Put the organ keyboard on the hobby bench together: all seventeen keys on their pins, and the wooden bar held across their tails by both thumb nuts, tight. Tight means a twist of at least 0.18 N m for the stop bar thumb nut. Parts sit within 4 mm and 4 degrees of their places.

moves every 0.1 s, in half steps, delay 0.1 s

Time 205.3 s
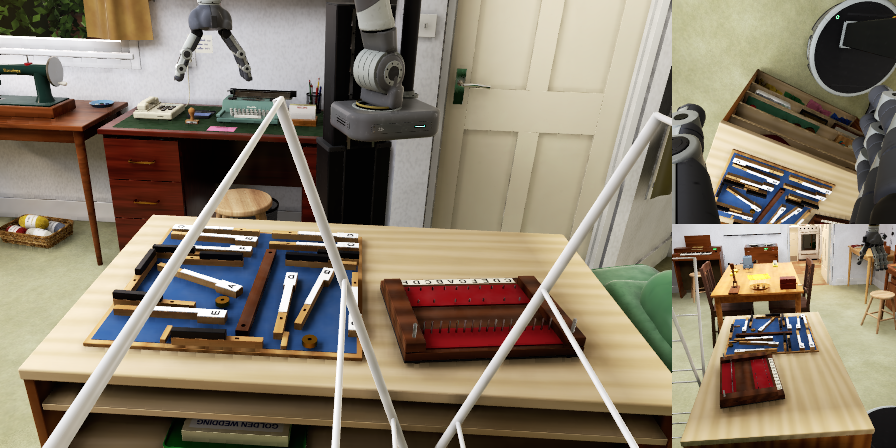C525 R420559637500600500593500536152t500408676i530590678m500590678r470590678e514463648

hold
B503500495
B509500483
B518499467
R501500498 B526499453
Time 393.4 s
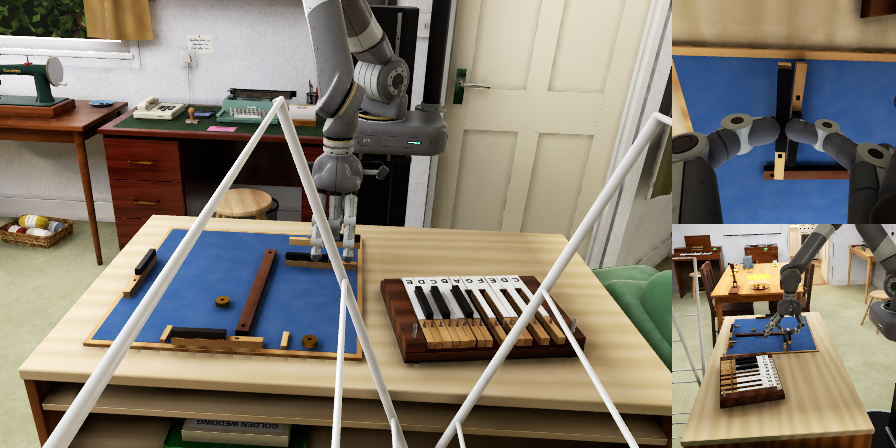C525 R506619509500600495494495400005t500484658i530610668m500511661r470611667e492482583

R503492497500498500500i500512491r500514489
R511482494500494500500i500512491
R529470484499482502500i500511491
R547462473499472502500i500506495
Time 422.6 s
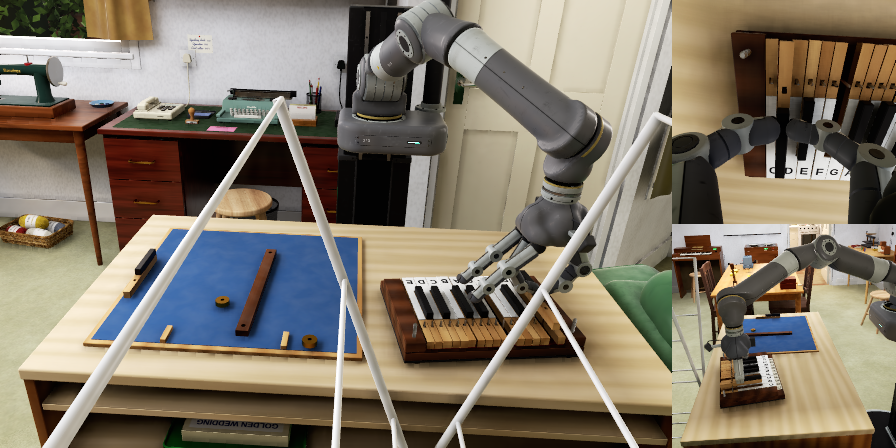C525 R594617455500600500400500490005t500484658i530626655m500512660r470626656e548519537

R502522501
R500520500
R500518500e494514493
R500514500
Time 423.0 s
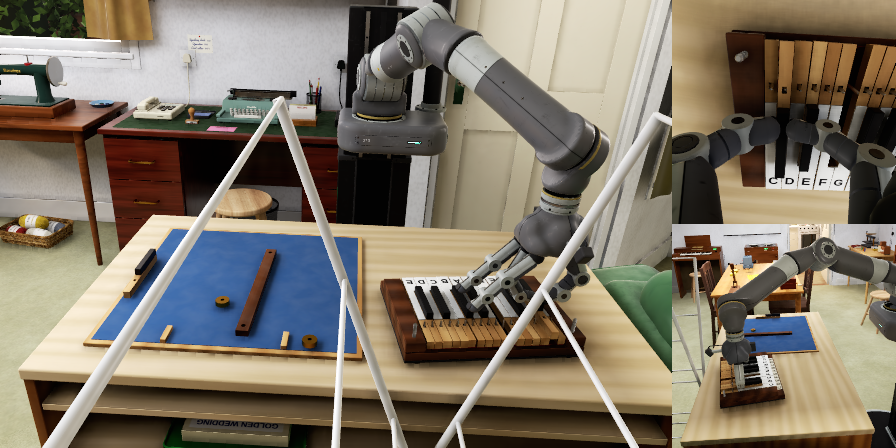C525 R595622455500600500400500490005t500484658i530626655m500512660r470626656e548522536

R500512500
hold
hold
hold
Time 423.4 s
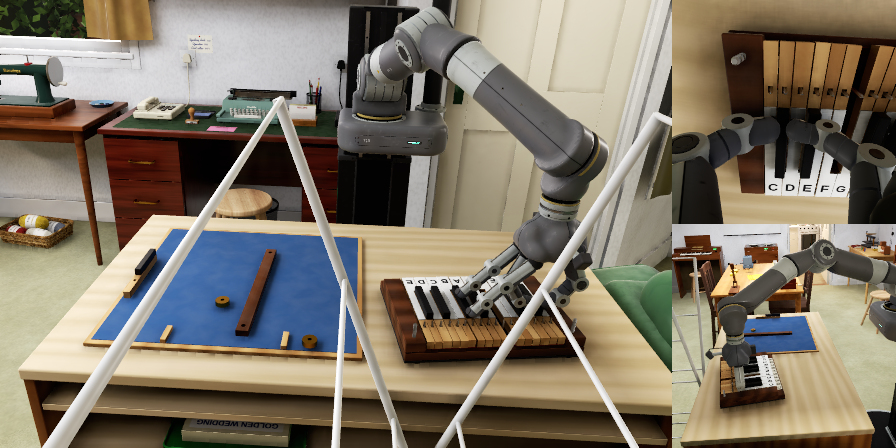C525 R595624455500600500400500490005t500484658i530626655m500512660r470626656e547523536

Rt500504498m500493497
Rt500502499m500498499
Rt500499500m500501500
Rt500498500m500502500
Rt500496500m500504500
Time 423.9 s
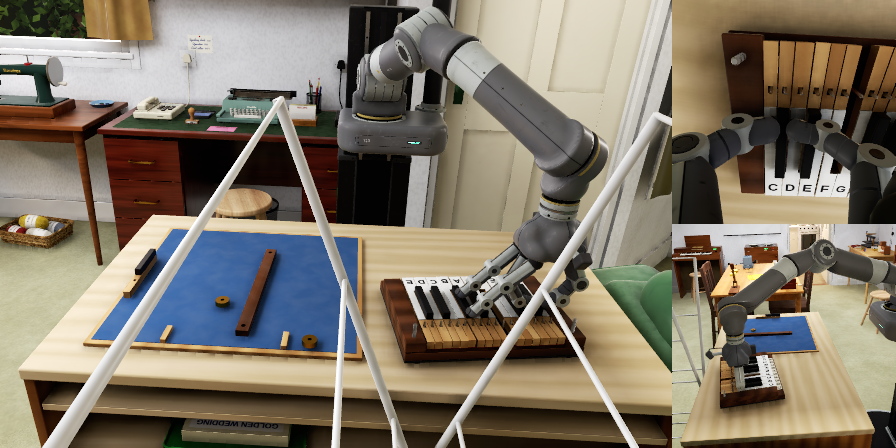C525 R595624455500600500400500490005t500484658i530626655m500512660r470626656e547523536

hold
Rm500503500
hold
R497498501m500502500
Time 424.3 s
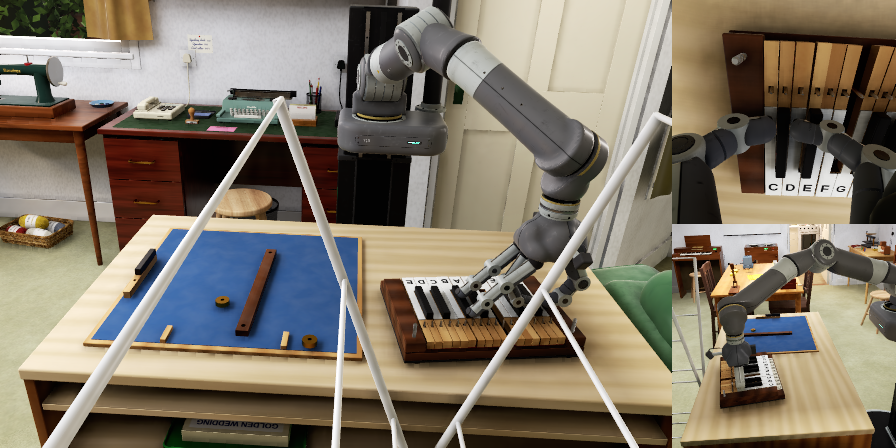C525 R595624455500600500400500490012t500480658i530626655m500516660r470626656e547523536

R497492501
R493484501
R479472504i500499501r500499501
R459464508t500501500
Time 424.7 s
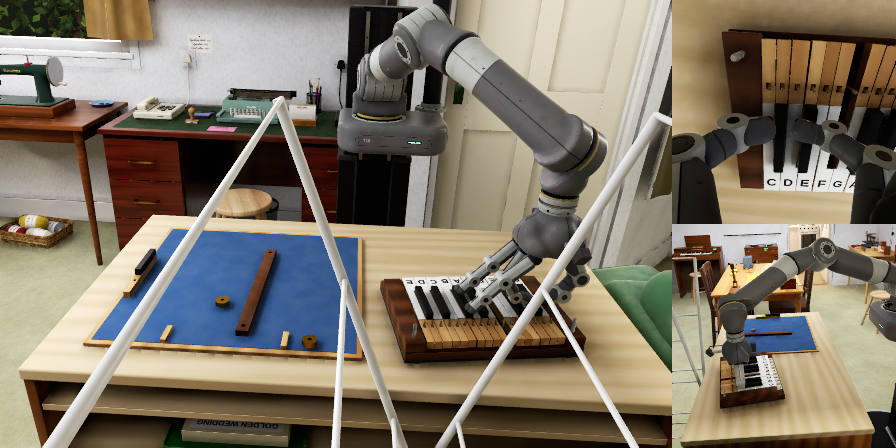C525 R593622455500600500400500490014t500480658i530626655m500517660r470626656e547522536

R433472512502502501500
R413488514
R401498515500502500500
R398500518500502500500e433466518
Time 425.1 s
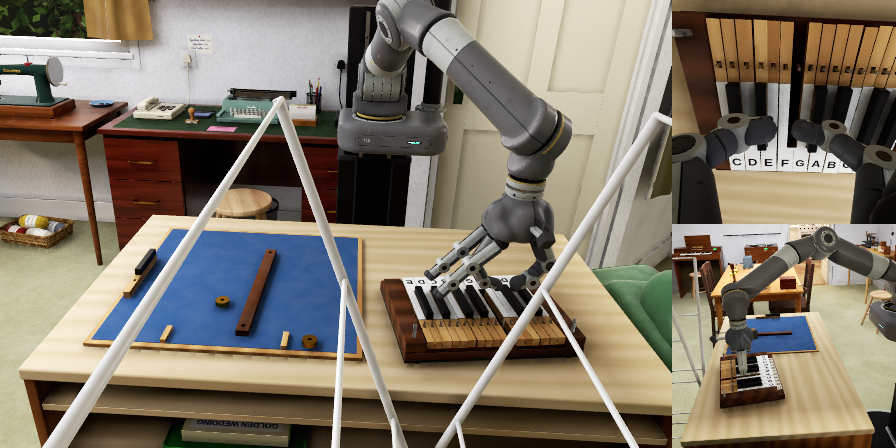C525 R578617458500600500400500491013t500481658i530625656m500517660r470625657e538513539

R397500520501502503500e436472520
R398500518501502503500e440476521
R396500517
R396498517500502500500
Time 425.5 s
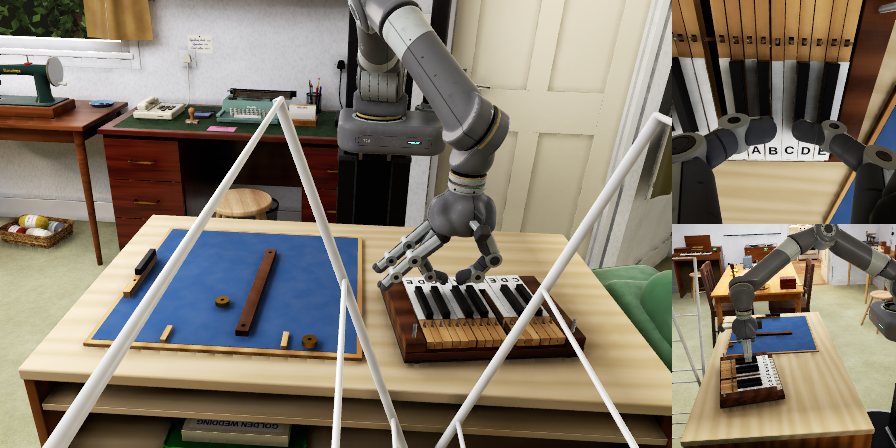C525 R555617462499600500400499493013t500481658i530625656m500517660r470625657e523506544

R398500518502504501500
R398500518
R398500518501502503500e448490523
R396498517499502502500
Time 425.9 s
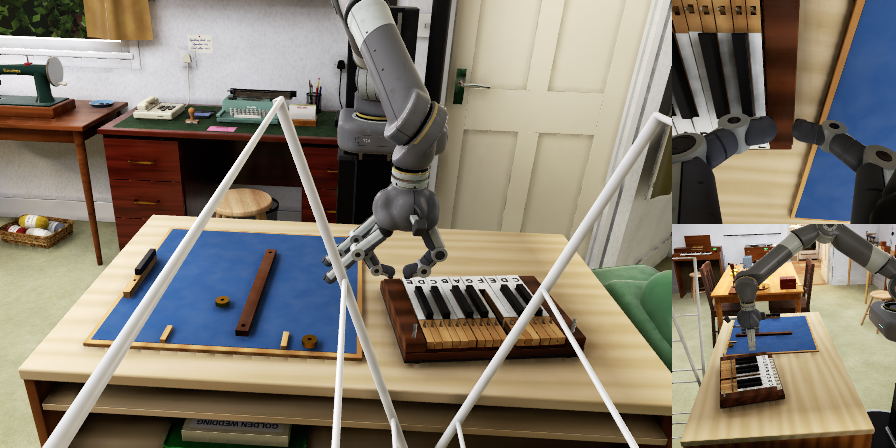C525 R532617466498600500400498495013t500481658i530625656m500517660r470625657e512502550

R396500517500502500500
R398500518502504501500
R398500518
R398500518499502502500
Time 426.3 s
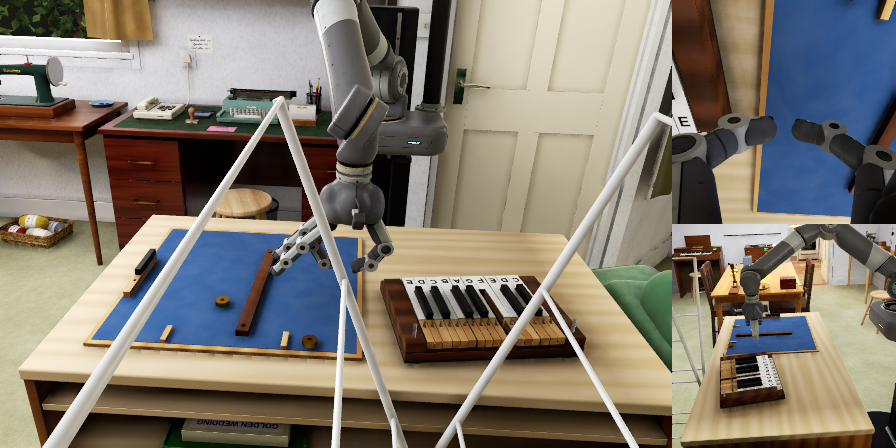C525 R509617470498600500400498497013t500481658i530625656m500517660r470625657e501500555

R398500518499502502500e454502524
R398500518
R396500517500502500500
R398500518499504502500
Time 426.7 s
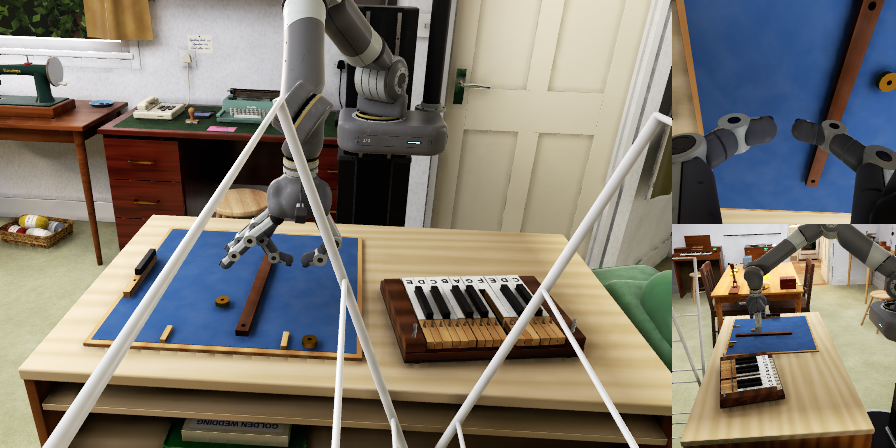C525 R485617474497600500400497498013t500481658i530625656m500517660r470625657e492500560

R398500518
R398500518502502501500e460518515
R396500517502502501500e460522515
R396500517499502502500e463522514
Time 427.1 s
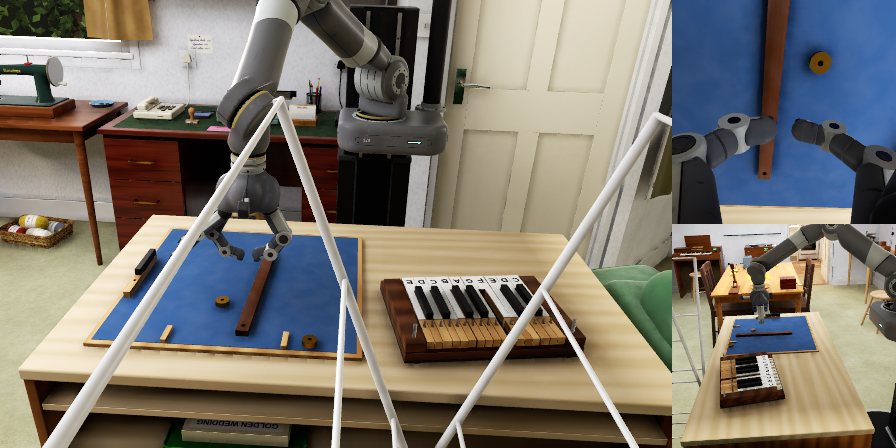C525 R462617478497600500400497500013t500481658i530625656m500517660r470625657e483503564

R398500518499502502500e466522513
R398498518499502502500e467526510
R398500518499502502500e468530508
R399500516499504502500e469534506
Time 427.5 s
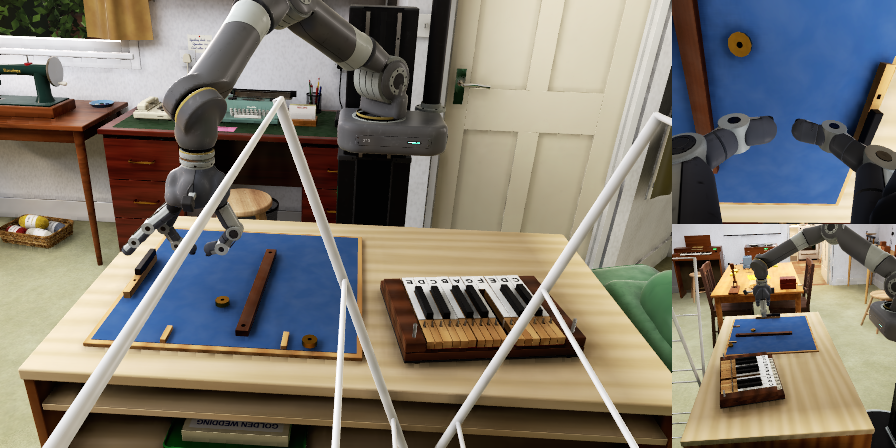C525 R439617482496600500400496501013t500481658i530625656m500517660r470625657e475508567

R400502517e469540501
R402506518501502503500e472544499
R417516515e474548495
R437524509
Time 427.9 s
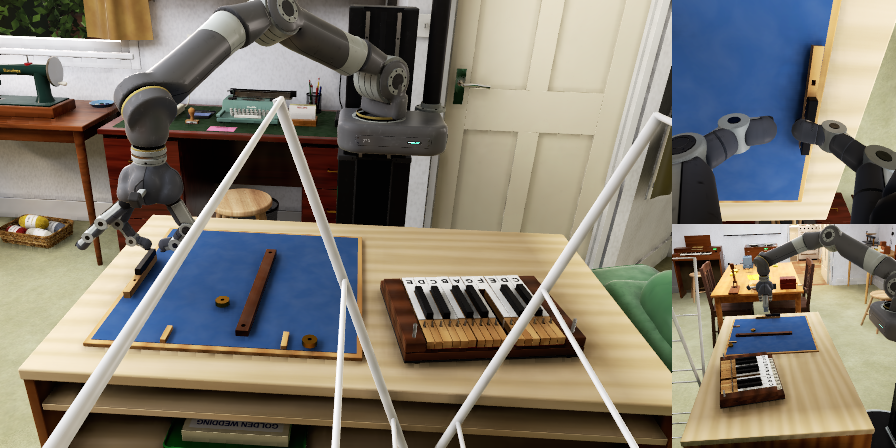C525 R417618486495600500400495503013t500481658i530625656m500517660r470625657e468517567

R460524506499502502500
R479516502
R493508501
hold
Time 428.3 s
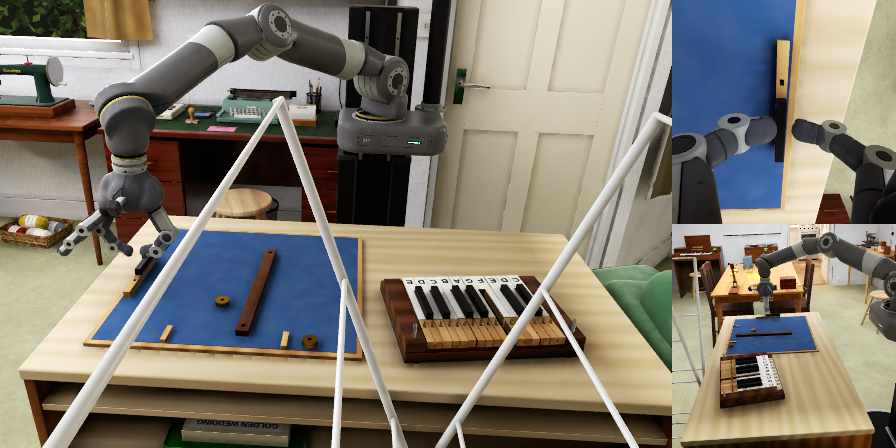C525 R410622487495600500400495504013t500481658i530625656m500517660r470625657e465525566

hold
hold
R502508501
R502516501
R502520501
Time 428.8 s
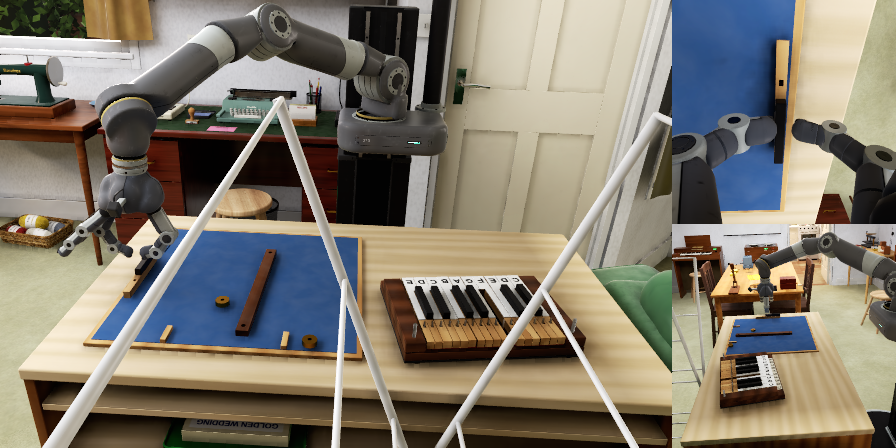C525 R410623487495600500400495504013t500481658i530625656m500517660r470625657e465526566

R500518500
R500516500
R500512500
R500506500
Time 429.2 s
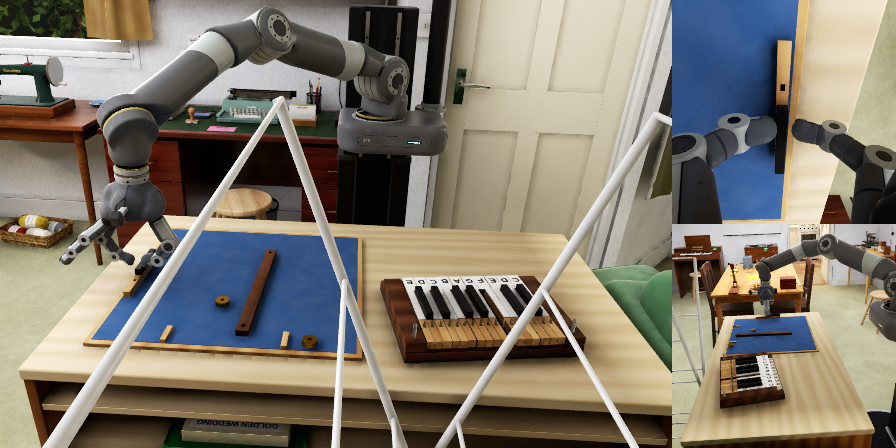C525 R410627487495600500400495504013t500481658i530625656m500517660r470625657e465528566

R500502500
hold
hold
Rt500505500m500495500
R500500500
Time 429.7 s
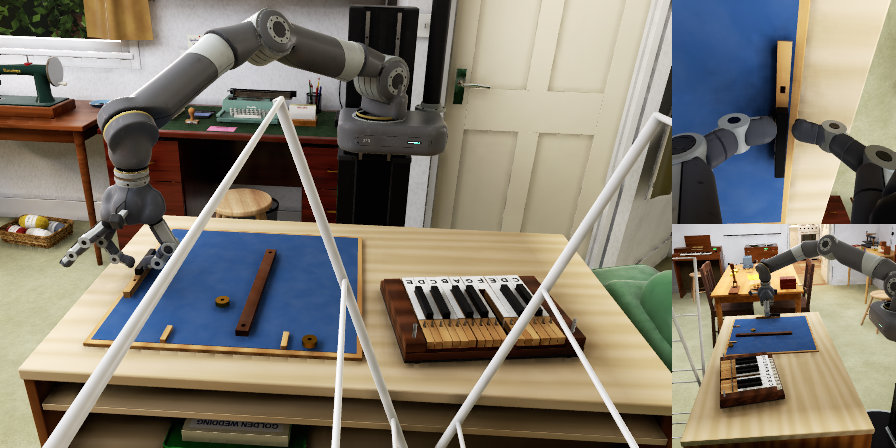C525 R410628487495600500400495504013t500481658i530625656m500517660r470625657e465528566

Rt500505500m500495500
Rt500504500m500495500
Rt500500499i500499501m500498499
Rt500501498i500497503m500495497r500498502
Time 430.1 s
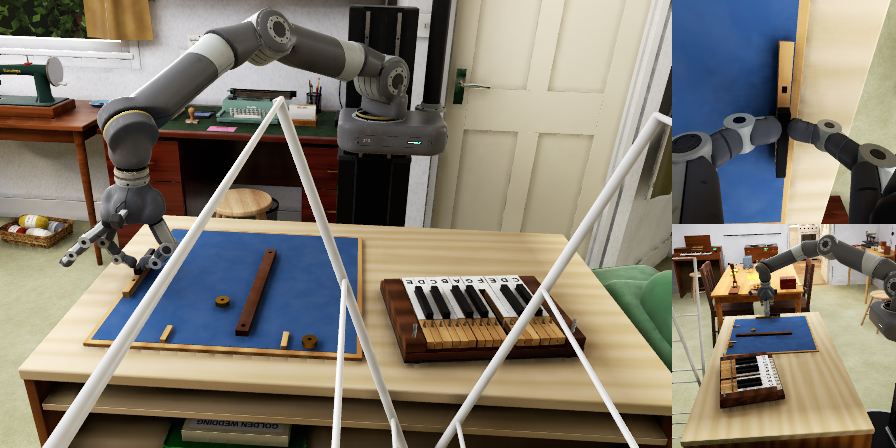C525 R410628487495600500400495504005t500485659i530625656m500513661r470625657e465528566

Rt500504496i500493506m500492495r500494505
Ri500493506m500492495r500491508
R500498500t500506496i500492506m500491495r500492507
R500494500t500506497i500492506r500492506
